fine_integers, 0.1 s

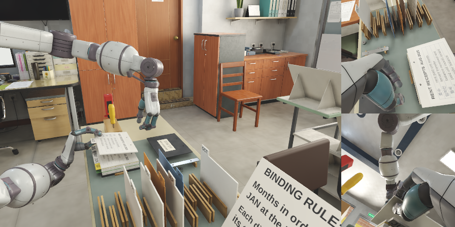R 445 409 888, 94 32 9, -9 -2 100, 0, tips 22 48 152, 35 66 155, 10 67 154. L 637 441 931, -43 29 -86, -47 73 49, 18, tips 21 -39 153, 30 -77 154, 6 -77 155. Base. Camera 751 -590 1351, 2 94 -34, 100 -2 -2
44526,40905,88795,9731,13670,14898,0,2188,4814,15222,3499,6622,15495,958,6697,15432,63719,44083,93116,8447,-26118,-6077,1757,2100,-3906,15342,2966,-7712,15408,596,-7694,15483,0,0,0

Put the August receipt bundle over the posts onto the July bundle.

44610,40908,88322,9703,13669,14884,0,2355,7010,14383,3084,5187,14902,822,5726,14944,63726,44074,93131,8448,-26120,-6077,1754,2144,-3850,15294,2964,-7728,15413,599,-7755,15435,-10,3,0
